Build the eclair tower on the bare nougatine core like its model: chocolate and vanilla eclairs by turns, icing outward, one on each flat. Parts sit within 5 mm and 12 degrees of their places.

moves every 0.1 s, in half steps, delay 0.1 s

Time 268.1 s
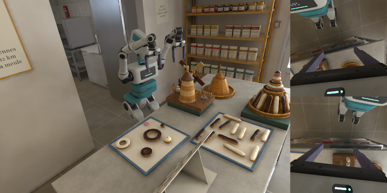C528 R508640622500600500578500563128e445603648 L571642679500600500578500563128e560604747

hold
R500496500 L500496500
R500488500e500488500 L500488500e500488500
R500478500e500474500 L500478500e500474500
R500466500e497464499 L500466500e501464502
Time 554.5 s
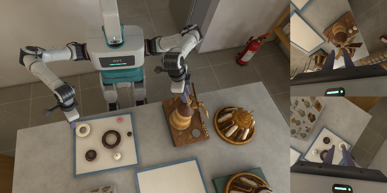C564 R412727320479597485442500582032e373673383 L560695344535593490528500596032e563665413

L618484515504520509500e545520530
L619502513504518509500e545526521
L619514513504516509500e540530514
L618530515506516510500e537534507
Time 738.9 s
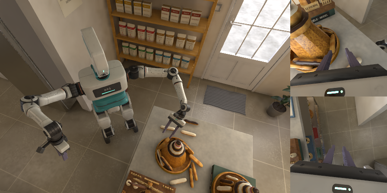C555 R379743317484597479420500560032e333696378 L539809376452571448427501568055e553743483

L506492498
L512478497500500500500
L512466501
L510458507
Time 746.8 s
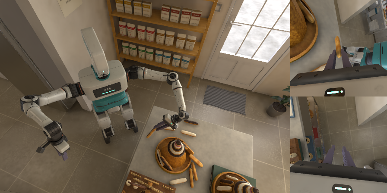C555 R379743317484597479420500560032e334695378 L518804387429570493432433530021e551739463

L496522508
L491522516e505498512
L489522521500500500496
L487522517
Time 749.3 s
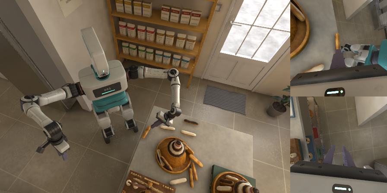C555 R379743317484597479420500561032e334695378 L508805390447584491419453537000e552734470

L460492468479512447540
L466486472479510451531e486452465
L475490475482508457500
L485508483488504471500
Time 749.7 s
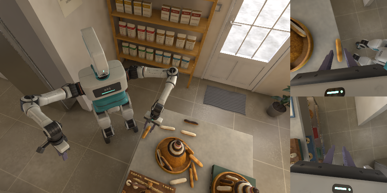C555 R379743317484597479420500561032e334695378 L501803384480596480412492547045e549725463

L491526490493502484500
L496524496498502492500
hold
L500500502500500500500
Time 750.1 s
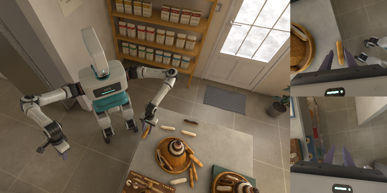C555 R379743317484597479420500560032e333695378 L500807383488597477413500549045e548724459

hold
hold
hold
L498502498
L496508500
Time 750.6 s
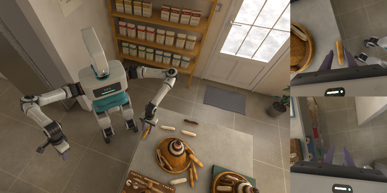C555 R379743317484597479420500560032e333695378 L500807383487597477413500548045e548724459

L496524500500502500500
L498538500
L502540498
L502534500
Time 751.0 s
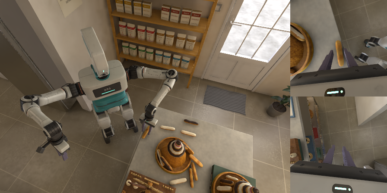C555 R379743317484597479420500560032e333695378 L499813383487597478413500549045e548727457

L504522500
L506512498
L512504493
L518502491
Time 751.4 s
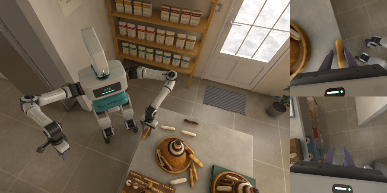C555 R379743317484597479420500560032e333695378 L500817382487597478413500549045e548728457

L517500489
L516500491
L512496493
L510494495
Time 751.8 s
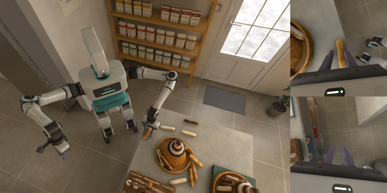C555 R379743317484597479420500560032e333695378 L504817380487597478413500549045e548729457

L508492496
L508492496
L506492496
L506492496
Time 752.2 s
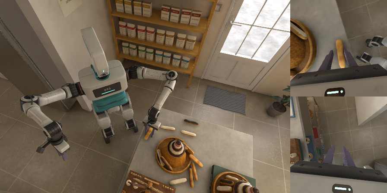C555 R379743317484597479420500561032e333695378 L505815379487597477413500549045e548728458

L508492496
L510492495
L510492493
L510494493
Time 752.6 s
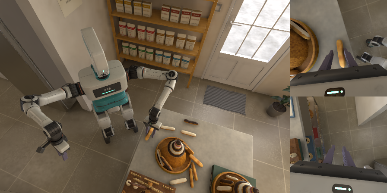C555 R379743317484597479420500560032e333695378 L507814378487597477413500549045e548728458

L510494493e498492498
L512494493
L512494493
L512496495
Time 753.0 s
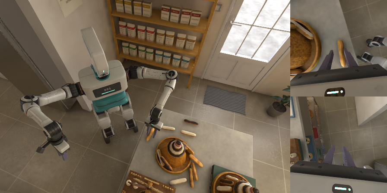C555 R379743317484597479420500561032e333695378 L509812377487597477413500549045e548727458

L514496493
L514498493
L514500493
L514500493
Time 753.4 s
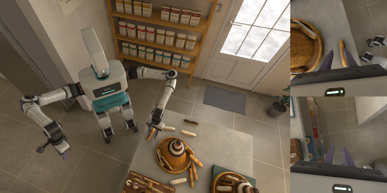C555 R379743317484597479420500560032e334695378 L512812376487597478413500549045e548727458

L514502491
L514502491
L508496496
L502488498
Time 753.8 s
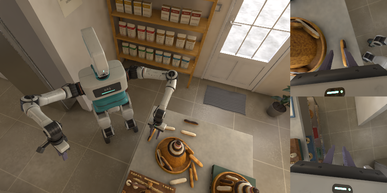C555 R379743317484597479420500560032e334695378 L515812374487597478413500549045e548728458

L498478500
L496472502
L496472502
L498476500
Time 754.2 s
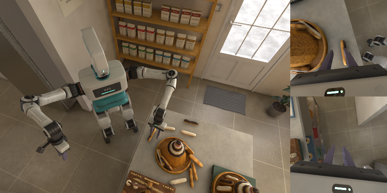C555 R379743317484597479420500560032e334695378 L515807374487597477413500549045e548726459

L500486500
hold
hold
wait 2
L484514509500498500500
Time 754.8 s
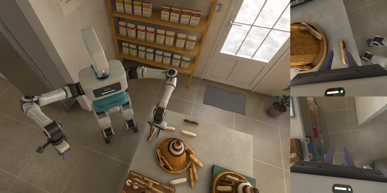C555 R379743317484597479420500560032e333695378 L514804374487597477413500549045e548725459

L471526518
L477536513
L492542504
L500542500e497508488
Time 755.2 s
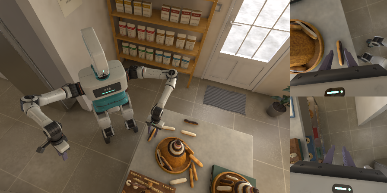C555 R379743317484597479420500561032e334695378 L510810377488597477413500548045e548728458

L502536498
L504520498
L506512500
L508502496
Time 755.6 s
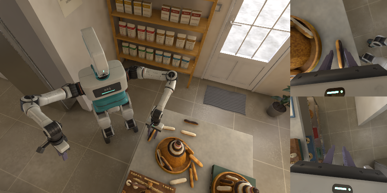C555 R379743317484597479420500560032e333695378 L511817376488597477413500549045e548729457

L510496493
L510492493
L510492495
L508492498
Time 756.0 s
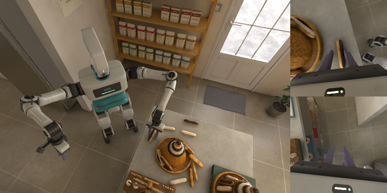C555 R379743317484597479420500560032e333695378 L513816375487597477413500549045e548729457

L508492498
L508494496
L508496496
L504492498
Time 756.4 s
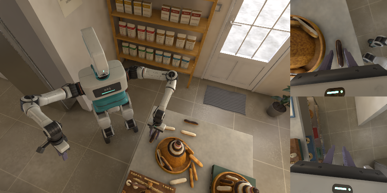C555 R379743317484597479420500561032e333695378 L515815374487597477413500548045e548728457

L500484500
L498470500
L496460502
L496460500
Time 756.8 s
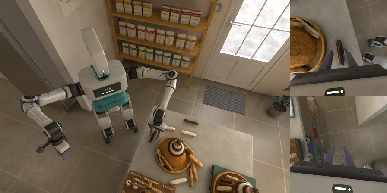C555 R379743317484597479420500561032e333695378 L515810374487597477413500548045e548726459

L498470502
L500484500
hold
hold
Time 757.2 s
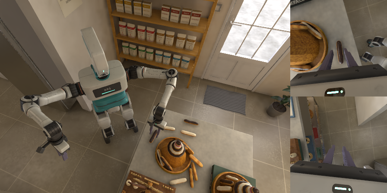C555 R379743317484597479420500560032e333695378 L514804375488597477413500548045e548725459

L498500500
hold
hold
hold
L500484500
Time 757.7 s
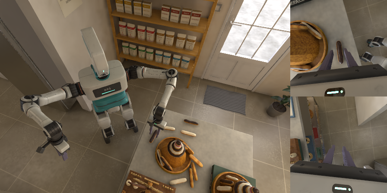C555 R379743317484597479420500560032e333695378 L514804375487597477413500548045e548725459

L502466498500498500500
L501456486498488500500
L501458472494476500500
L502478452492462500500e487478477
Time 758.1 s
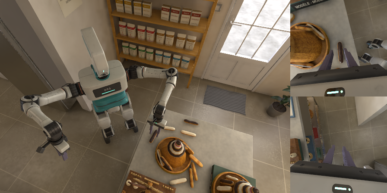C555 R379743317484597479420500561032e333695378 L514796372490596474409501540045e547722459

L505500436490450501500
L508516429488444499500
L510518427488444497500
L510508429488446497500
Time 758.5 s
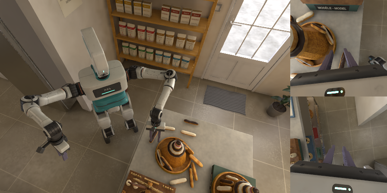C555 R379743317484597479420500560032e334695378 L516798357503594465400503502045e542720448

L511498433488446495500
L509488443488444493500
L508484454488444493500
L508488462488448493500e453484446
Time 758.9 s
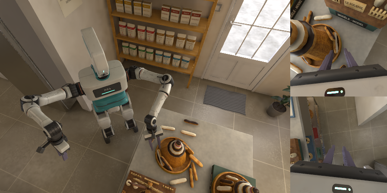C555 R379743317484597479420500560032e334695378 L518796344522590462408506461045e534717436

L510500465490454493500
L510514467494466494500
L513526473496478496500
L509518484498488498500
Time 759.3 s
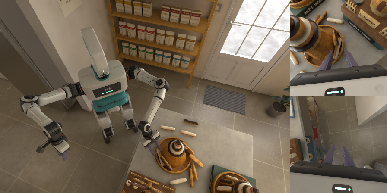C555 R379743317484597479420500561032e333695378 L520799337535587465422507438045e525718426

L504506496
hold
hold
hold
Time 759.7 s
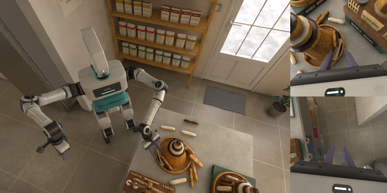C555 R379743317484597479420500560032e333695378 L520799337536587466423507436045e525719425

L506514492
L509528486
L511530483
L511524485
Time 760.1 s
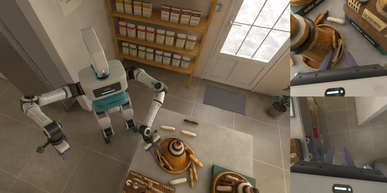C555 R379743317484597479420500560032e333695378 L522804334536587466423507436045e524722423

L507516490
L504512494
L500506494
L496500494
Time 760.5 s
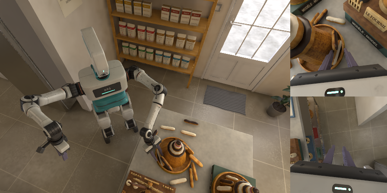C555 R379743317484597479420500560032e333695378 L523807332536587466423507436045e523724422

L492498492498494500500
L491498490498488498500
L491498490500488498500
L494500492500490500500
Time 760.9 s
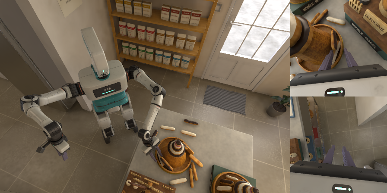C555 R379743317484597479420500561032e333695378 L521806330539586468428507431045e520725419

L494500492498490500500
L494498492498488500500
hold
hold
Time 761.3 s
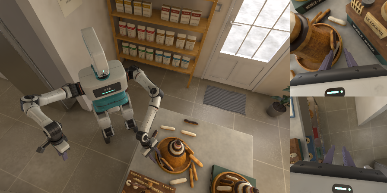C555 R379743317484597479420500561032e333695378 L520806329541586470433507426045e516726417

hold
hold
hold
L496498502
L494496506500500500488
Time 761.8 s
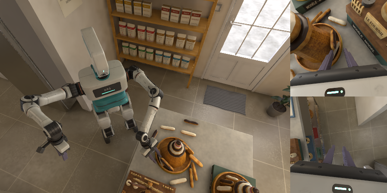C555 R379743317484597479420500560032e333695378 L520806329541586470433506426045e517725417

L499494510500500504500
L505494514498500508500
L509494514497498510500
L509494512497498510500
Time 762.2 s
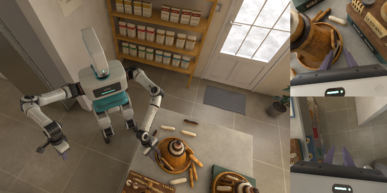C555 R379743317484597479420500560032e333695378 L520805332538587469433503426033e521724420

L508496506498500506500
L506500502
hold
hold
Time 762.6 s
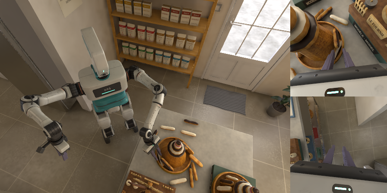C555 R379743317484597479420500561032e333695378 L522804333535588468433500426033e523724422

hold
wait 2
L506500498491500488500
L510500493483500479500
L510502491485500485500e496490500
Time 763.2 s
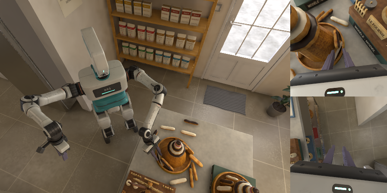C555 R379743317484597479420500561032e333695378 L523804332542583463433500426033e523723422

L511504489
L513504489
L511504489
L508502492
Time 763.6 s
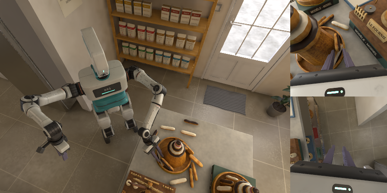C555 R379743317484597479420500560032e333695378 L525805330543581461433500426033e522723421

L506502492
L499500490500498500500
L495500490500496500500
L499500490500496500500
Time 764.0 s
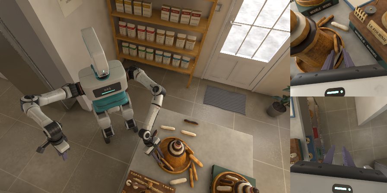C555 R379743317484597479420500560032e333695378 L526805328544581461434500425033e520724420

L508502492500494500500
L512502491
L514502491500496500500
hold
